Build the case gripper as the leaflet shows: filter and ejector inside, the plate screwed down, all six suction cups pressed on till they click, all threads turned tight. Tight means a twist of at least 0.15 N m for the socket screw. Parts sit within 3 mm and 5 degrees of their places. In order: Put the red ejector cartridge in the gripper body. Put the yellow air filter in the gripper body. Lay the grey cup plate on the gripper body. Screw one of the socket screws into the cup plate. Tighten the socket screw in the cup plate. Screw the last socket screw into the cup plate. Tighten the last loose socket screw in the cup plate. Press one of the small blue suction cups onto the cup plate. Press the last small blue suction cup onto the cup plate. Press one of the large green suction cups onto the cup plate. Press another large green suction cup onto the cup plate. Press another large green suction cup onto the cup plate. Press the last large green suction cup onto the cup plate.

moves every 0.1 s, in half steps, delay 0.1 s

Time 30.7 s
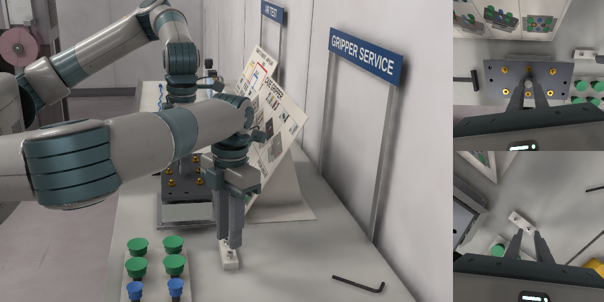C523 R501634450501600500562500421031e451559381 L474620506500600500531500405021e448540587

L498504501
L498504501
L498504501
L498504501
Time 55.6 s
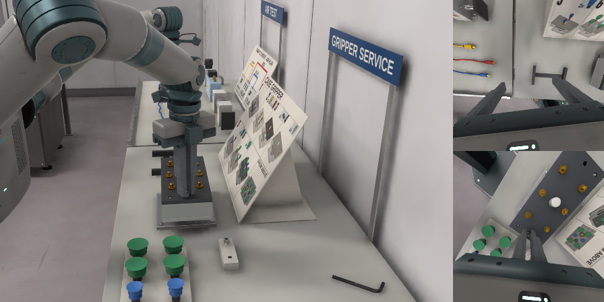C523 R477622481500600501586500551010e442521410 L455610601499600500534500406127e392561654

R501498496498644500500
R501498496498606500500
R501498496498560500500
hold
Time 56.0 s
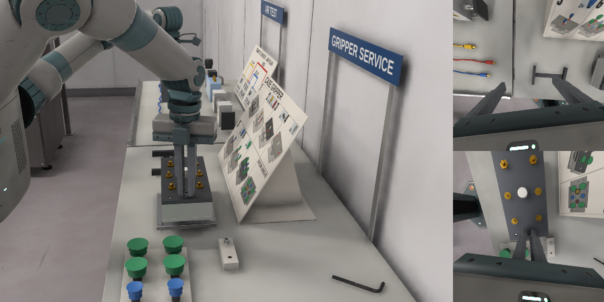C523 R477622481500600501598500481010e436512419 L455610601500600500534500406127e392561654

hold
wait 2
R499498498500500500500
hold
hold
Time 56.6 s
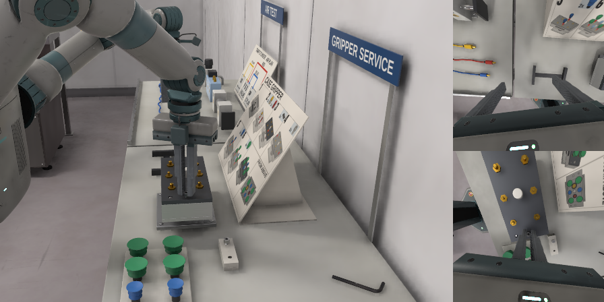C523 R477622481500600500597500475010e435511421 L455610601500600500534500406127e392561654

hold
R499498498500500500500
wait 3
R499498498499452498511
R499498496499404498500
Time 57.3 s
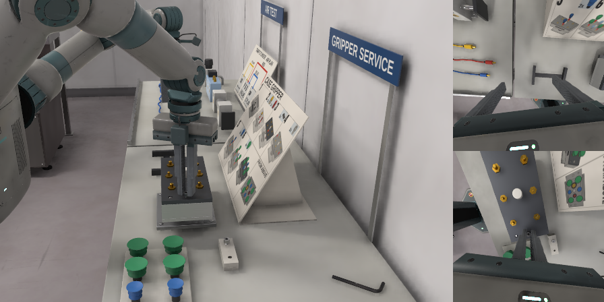C523 R477622481500600500597500475011e435511421 L455610601500600500534500406127e392561654

R499500498500366500500e549564438
R499500496500356500500e557582430
R499500498500354500500
R499498498500354498500
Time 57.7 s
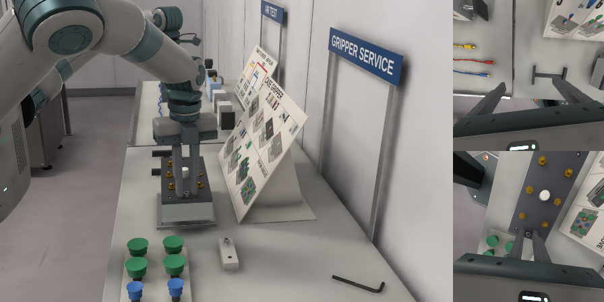C523 R477622481500600500590500544021e441518413 L455610601500600500534500406127e392561654

R499498498500352500500
R499498498500352500500
R499498498500352500500e529554474
R499498498500354500500
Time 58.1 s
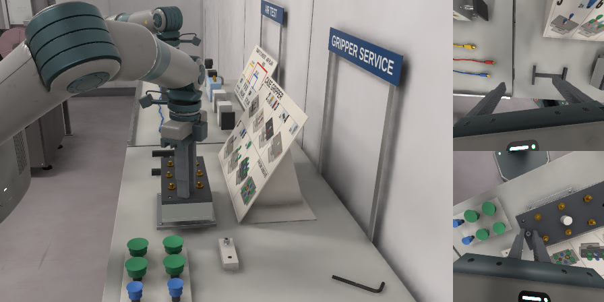C523 R478622481500600500527500596021e447530405 L455610601500600500534500406127e392561654

R499498498500354500500
R496500499500354500500
R499500498500352500500e522548485
R499500498500352500500
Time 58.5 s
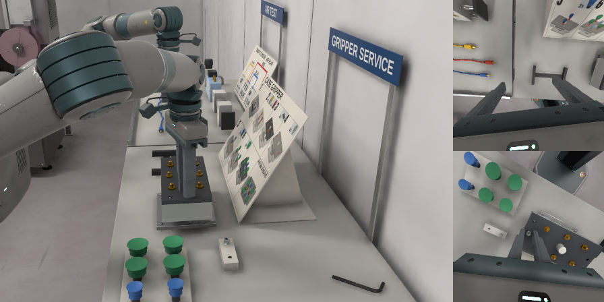C523 R477622481500600500448500585021e451538401 L455610601500600500534500406127e392561654

R499498498500352500500
R499498498500352500500e518544492
R498498500500352500500
R499498498500352500500
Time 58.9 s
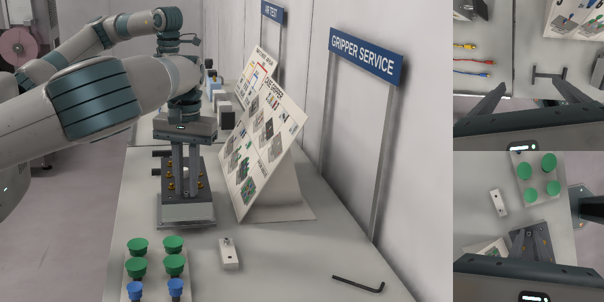C523 R478622481500600500402500518021e454545399 L455610601499600500534500406127e392561654

R497498497500352500500e516540496
R499498498500352500500
R499500498500352500500
R498500500500354500500e515538500
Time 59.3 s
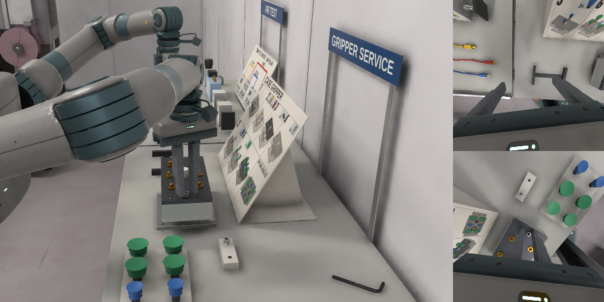C523 R478622481500600500421500439021e457551398 L455610601500600500534500406127e392561654

R498500500500358500500
R499498498498362500500e508518502
R497498497498360500500e506514501
R497498497498358500500
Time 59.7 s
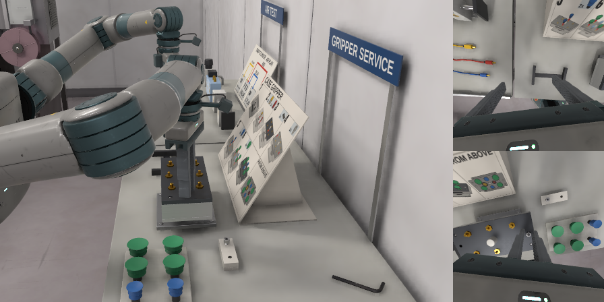C523 R478622481500600500479500402021e459557398 L455610601499600500534500406127e392561654

R496498499500354500500
R498498500500356500500e510532501
R499500498500390500500
R499500498500438500478
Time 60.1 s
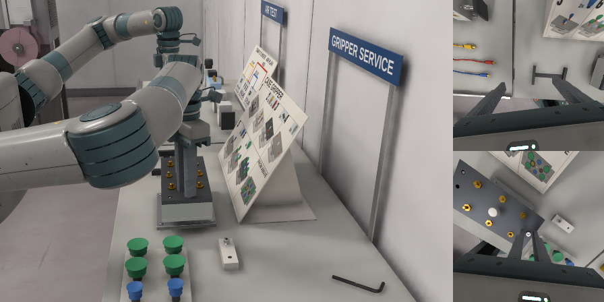C523 R477622481500600500564500423021e460561398 L455610601499600500534500406127e392561654

R499498498500512500500
R499498498500576500500
R499498498500620500500e493474502
R499498498500640500500
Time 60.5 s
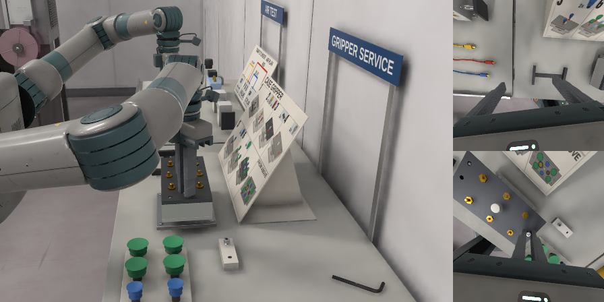C523 R477622481500600500559500419012e460561398 L455610601500600500534500406127e392561654

R499498498500646500500
R499498498500648500500e489464503
R499498498500648500500
R499498498500648498500
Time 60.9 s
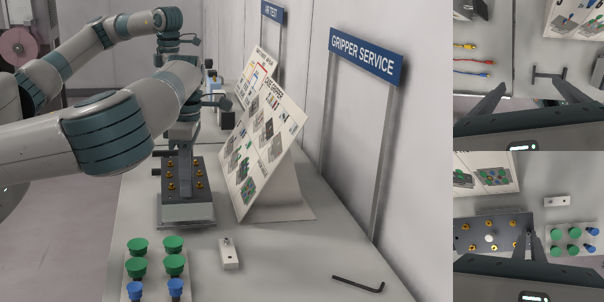C523 R477622481500600500491500400012e458556398 L455610601499600500534500406127e392561654

R499498498500648498500e488466505
R498498500500648498500
R498498500502648500500e486462507
R498498500502648500500
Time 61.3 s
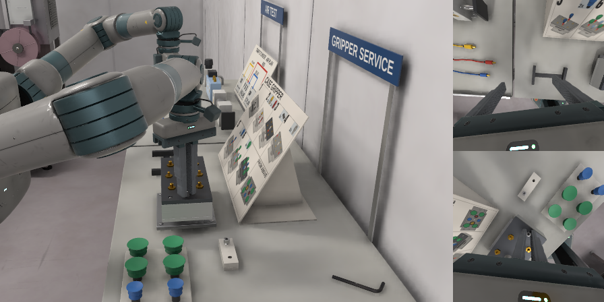C523 R477622481500600500414500448012e456550398 L455610601499600500534500406127e392561654

R498498500502648499500
R500498500500646498500e484460513
R500498500500646498500
R500498500500648500500e481454518
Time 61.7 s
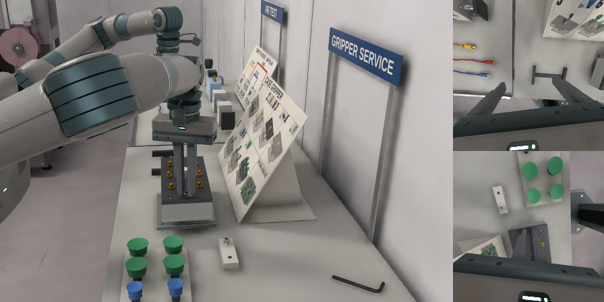C523 R477622481500600500402500518012e454544400 L455610601499600500534500406127e392561654

R500498500500648498500
R500498500500648498500
R500498498500648498500e478452521
R500498498500648498500
